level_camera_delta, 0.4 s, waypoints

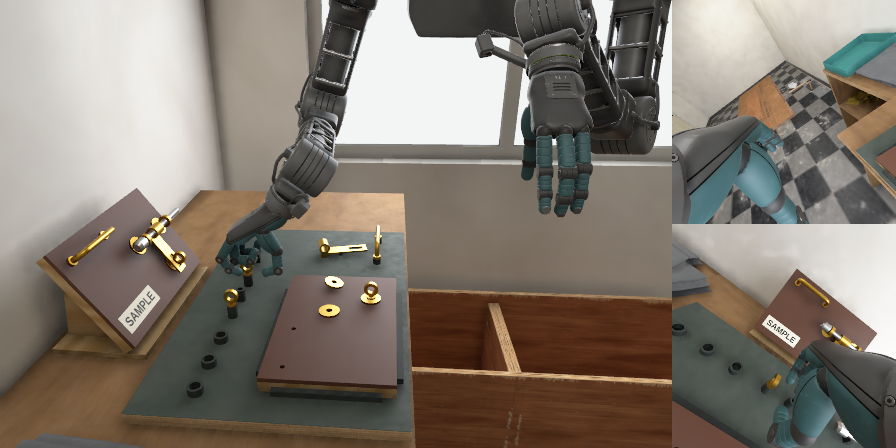R -153 453 796, 0 100 1, -100 0 10, 20, tips 17 23 106, 17 71 108, 6 43 74, -10 40 66. L 248 229 616, 0 100 0, 10 0 99, 96, tips 15 12 123, 21 -106 124, 4 -106 125, -13 -107 122. Camera 547, -1 41 91, 100 2 0

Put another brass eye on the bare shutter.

R458537498500500501501t500500500i500500500m500500500r500500500 L500501500
